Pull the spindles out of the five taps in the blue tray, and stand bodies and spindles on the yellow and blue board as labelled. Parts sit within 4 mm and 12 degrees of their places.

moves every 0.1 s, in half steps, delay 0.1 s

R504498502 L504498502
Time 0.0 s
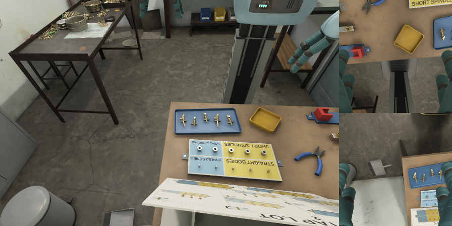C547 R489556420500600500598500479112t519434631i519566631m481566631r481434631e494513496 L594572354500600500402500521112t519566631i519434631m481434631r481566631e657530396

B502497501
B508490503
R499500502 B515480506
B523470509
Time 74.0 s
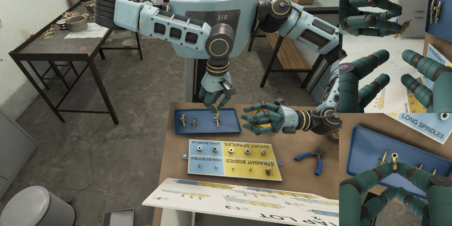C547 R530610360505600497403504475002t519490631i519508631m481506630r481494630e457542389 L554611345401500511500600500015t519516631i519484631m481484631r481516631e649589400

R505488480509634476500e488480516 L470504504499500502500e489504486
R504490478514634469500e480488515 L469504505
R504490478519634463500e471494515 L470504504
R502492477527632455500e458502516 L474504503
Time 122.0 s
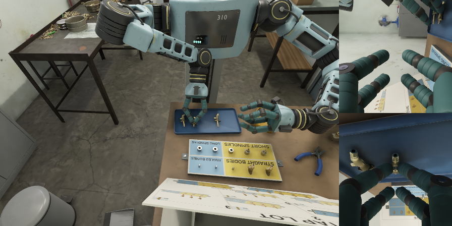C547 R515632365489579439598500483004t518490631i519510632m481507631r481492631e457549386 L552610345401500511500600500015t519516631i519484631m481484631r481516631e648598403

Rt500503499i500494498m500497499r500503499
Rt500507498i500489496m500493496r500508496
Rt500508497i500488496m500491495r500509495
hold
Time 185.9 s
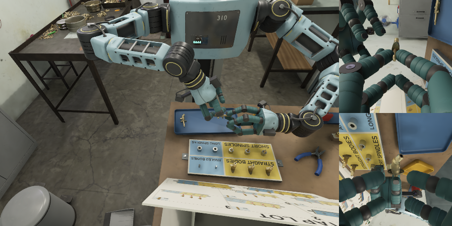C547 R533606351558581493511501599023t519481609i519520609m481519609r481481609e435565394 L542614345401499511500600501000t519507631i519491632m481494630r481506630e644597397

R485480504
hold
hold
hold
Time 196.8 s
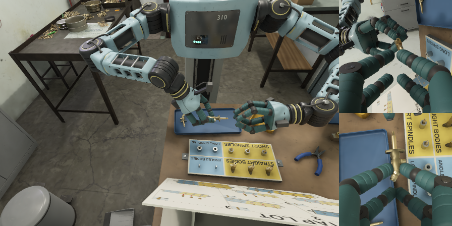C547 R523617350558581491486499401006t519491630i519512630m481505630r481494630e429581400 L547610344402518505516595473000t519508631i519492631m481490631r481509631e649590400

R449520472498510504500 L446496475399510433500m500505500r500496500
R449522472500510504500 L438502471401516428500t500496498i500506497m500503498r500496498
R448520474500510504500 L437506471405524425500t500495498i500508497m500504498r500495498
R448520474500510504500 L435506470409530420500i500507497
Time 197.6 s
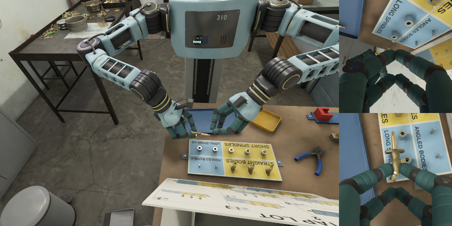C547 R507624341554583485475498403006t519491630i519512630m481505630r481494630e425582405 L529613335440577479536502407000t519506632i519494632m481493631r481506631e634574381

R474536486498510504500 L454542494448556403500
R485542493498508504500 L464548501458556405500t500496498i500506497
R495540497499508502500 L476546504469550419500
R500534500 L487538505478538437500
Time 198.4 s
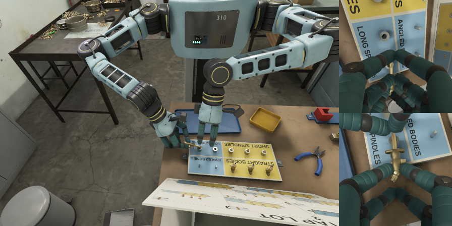C547 R503633338551584481469497405006t519491630i519512630m481505630r481494630e424584406 L521624334490593464478463410000t519506631i519494632m481493631r481506631e602562369

Lm500504498
Lr500496498
hold
Lt500498499
Li500505498
R504498502 L504500502
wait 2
Li500504498
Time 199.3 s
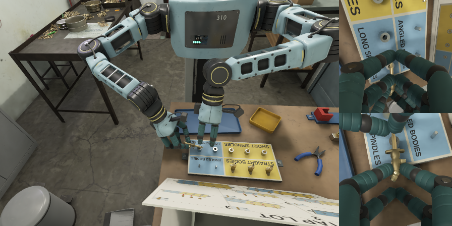C547 R503633338551584481469497405006t519491630i519512630m481505630r481494630e424584406 L522624334491593464477463410000t519506631i519494631m481493630r481506631e601562368

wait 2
R504500502502502501500 L501506503
R506502501 L501514503
R506504501 L501520503
R504504500502500501500 L504524502m500503498r500497498
L504522502
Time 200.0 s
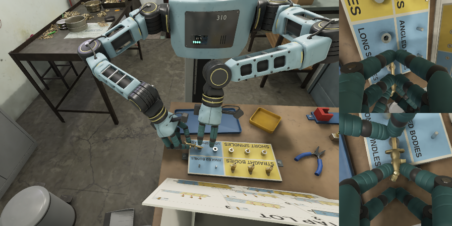C547 R504633337551584481468498405006t519491630i519512630m481505630r481494630e425584405 L522626334491593464477463410000t519506631i519493631m481493630r481506631e601562368

R504502502 L503518503
L502514505
L502510505
L501508507t500498499
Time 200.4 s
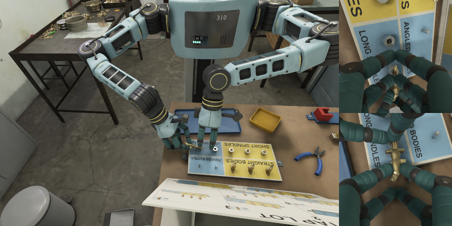C547 R504634337551584482468498405006t519491630i519512630m481505630r481494630e425584405 L522629334491593464477463410000t519506631i519493631m481493630r481506630e601564368

L503508508i500504498
L504512506
L503516503
L503522503500500500500m500503499
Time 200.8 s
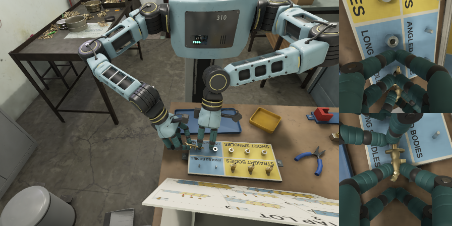C547 R504634337551584482468498405006t519491630i519512630m481505630r481494630e425584405 L522630335491593463477462410000t519506631i519493631m481493630r481507631e601565368

R500500500 L503526503r500494498
L503530503
L504532502m500503500
L504532502r500493499
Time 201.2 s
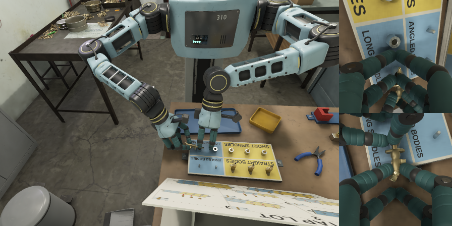C547 R504634338551584482468498405006t519491630i519512630m481505630r481494630e425584405 L522631335489592462478461411000t519506631i519493631m481494629r481509630e602565368

hold
hold
Lr500492500
Lm500503499
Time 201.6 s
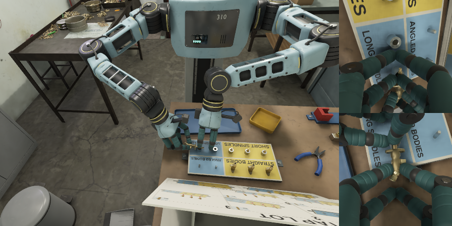C547 R504634338551584482468498405006t519491630i519512630m481505630r481494630e426585405 L522632335488592462478460411000t519506631i519493631m481495630r481509629e602566368

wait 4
R499498497 Li500503498
hold
hold
R494498499
R488498501 Lt500499499
R484498501
R481496502t500511495i501482491m500483490r500517490
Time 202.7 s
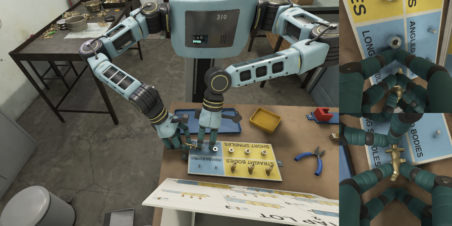C547 R504634338551584482468498405006t519490630i519512630m481505630r481494630e425585405 L522632335488592462478460411000t519506631i519493630m481496630r481509629e602566368

R483498503t500514494i501478489m500479488r500521488
R486498502t499516492i501475486m500476485r500524485
Rt499519490i501472484m500473482r500527482 Lt500498499
Rt499520489i501472483m500471480r500529480 Li500504499
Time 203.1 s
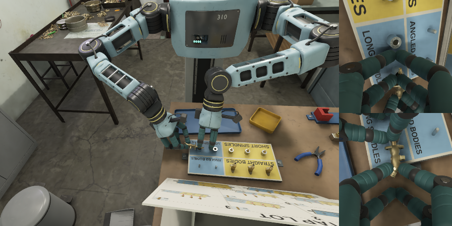C547 R502634338551584481468498405003t519491630i519510629m481505630r481495630e424584406 L522632335488592462478460411000t519507630i519493630m481496630r481509629e602566368

Rt499516491i500477485 Lm500502499
Rt499516490i500476484m500471479r500529479
Rt499517490i500475483m500470478r500530478
hold
hold
R493506501
R490506502
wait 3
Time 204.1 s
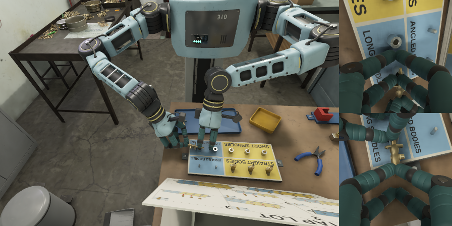C547 R502633338551584481468498405000t519494628i519506628m481505630r481495630e424584406 L522632335488592462478460411000t519507630i519493631m481496630r481509629e602566368

hold
hold
R488506501
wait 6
R496506500
R503506499 Li500503498
R511506496
R515508496
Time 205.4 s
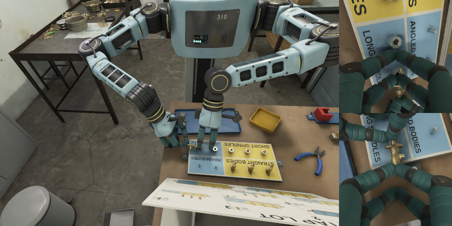C547 R502633338551584481468498405000t519494628i519506628m481505630r481495630e424584406 L522632335488592462478460411000t519507630i519493630m481496630r481509629e602566368

R515508496 L503528499
L503524499
R511506496 L503516499
L502506501e489494499
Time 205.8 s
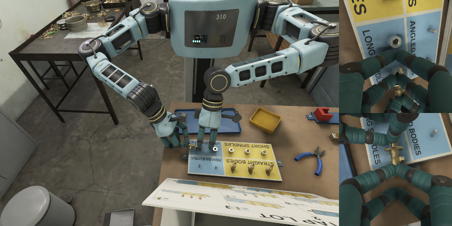C547 R503633338551584481468498405000t518495628i519506628m481505630r481495630e425584405 L522631335489592462478460411000t519506630i519493630m481496630r481509629e602566368

L502498501e491486500
L502490501i500503499r500492499e491486500
L502484501t500502500i500499500m500500499r500496500
R505502503 L501476503t500508501i500492501m500495500r500503500
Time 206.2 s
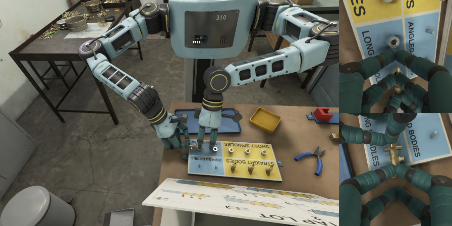C547 R503634337551584482468498405000t518495628i519506628m481505630r481495630e425585405 L522630335490592463478462410000t519506630i519493630m481494630r481507631e602564368

R503498503 L503468503t500512501i500488501m500492500r500508500
R503494503t500515492i500477486m500472481r500528481 L503462503m500492501
R503490503t500514492i500479487m500474482r500526482 L505462503t500505500i500494500
R501488503t500508496i500487493m500482489r500519489 L504464502i500499500
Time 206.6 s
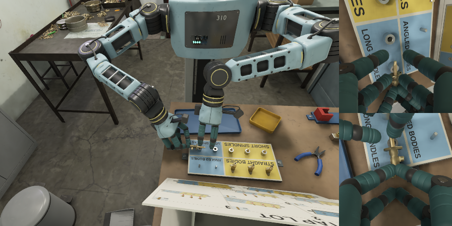C547 R504633337551584482468498405000t518495628i519506628m481505630r481495630e425584405 L522626335491593463477462410018t519518631i519483631m481487631r481513631e602562368

Rt500504498i500492496m500487493r500513493 L504474502t500499500m500499500
hold
Rt500505498i500491495m500483491r500516491 Lt500498500i500501500
Rt500509496i500487493m500480489r500520489 L502498501i500501500
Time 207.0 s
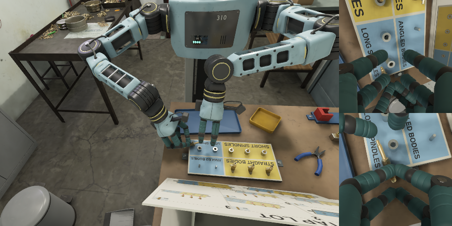C547 R504632337551584482468498405000t518495628i519505627m481505630r481495630e425584405 L523622335491593464477462410018t519517631i519483631m481485631r481515631e602560369

Rt500498503i500503503m500499501r500501501 Li500501500
Rt500499503i500503504 Li500501500
Ri500501503 Lt500499500i500501500
R501498503t500503501i500498501 Lm500499500r500501500
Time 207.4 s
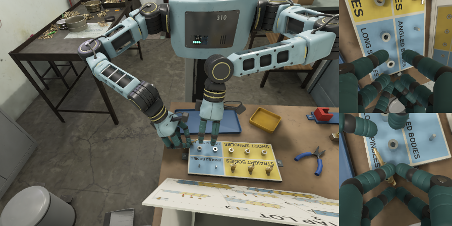C547 R504632337551584482468498405000t518493631i519508630m481507631r481493631e425584405 L523622335491593464477462410016t519516631i519484631m481485631r481515631e602560369

R501494503i500496500
R499488502t500508496i500489495m500487494r500513494
R497478503499498497500t500515491i500477487m500475486r500525486 L501498503
R489470506498494495500t500512493i500481490m500479489r500521489 L500498504502500505500
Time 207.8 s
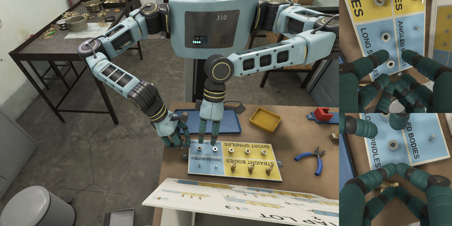C547 R503631337551584482468498405000t518495631i519507631m481506631r481494631e425584405 L523622335491593464477462410015t519515631i519484631m481484631r481516631e602560369

R475462511499486488500t500503497i500491494m500490494r500510494 L497498507507498514500
R465456514498480481500t500491500i500506499m500506499r500494499 L494498513512496527500
R454456518498474477500t500484501i500514501m500515500r500485500 L490496517518494542500
R452456518497472474500m500515500 L486496520523494555500
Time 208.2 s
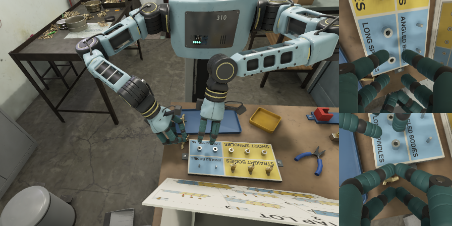C547 R500625338557580485475499403000t518492630i519508630m481507630r481493630e423583408 L521622336483593467481464409015t519515631i519484631m481484631r481516631e604561369

R459464516498474477500m500511501 L485496524529494562500
R470472513498480481500 L484500521532494563500
L485504517532494559500
R491490505t500501500 L484508510527494550500
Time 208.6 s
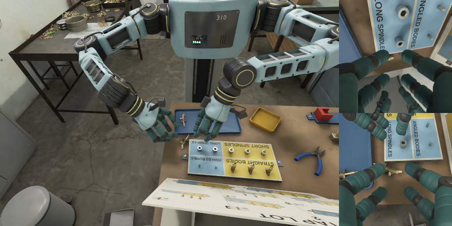C547 R493620341568573491488500401024t518480631i519520631m481520631r481480631e419583413 L518621339456587479494474403014t519515631i519484631m481484631r481516631e615568371

R498496504i500500499 L486510507519496535500
Ri500499500m500499500r500501500 L490510502
L495508502
L499504502502500505500
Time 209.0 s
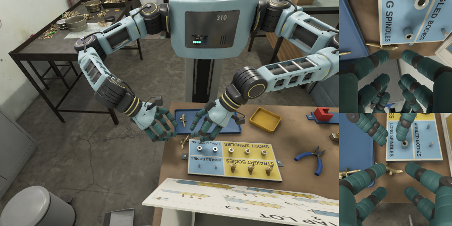C547 R493619341569572492489500401023t518481631i519520631m481520631r481480631e419583413 L515622340441580487500484401014t519515631i519484631m481484631r481516631e620575373

hold
hold
hold
hold
